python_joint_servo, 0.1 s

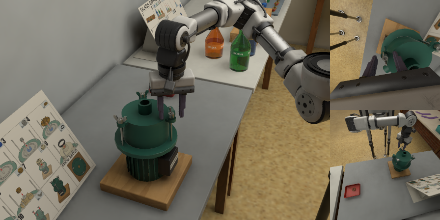R joints 43 110 -72 119 -65 95 -43, 605 141 267, 1 0 -100, 85 53 1, 44. Torso joints 591. Base. Camera 296 899 845, 33 -75 -57, -92 -39 -1
arm.servo_j([0.757, 1.916, -1.265, 2.071, -1.127, 1.652, -0.745])
arm.gripper.move(0.044)
torso.move(0.591)
base.move(0.000, 0.000, 0.000)

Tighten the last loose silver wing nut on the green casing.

arm.servo_j([0.765, 1.919, -1.255, 2.076, -1.120, 1.655, -0.744])
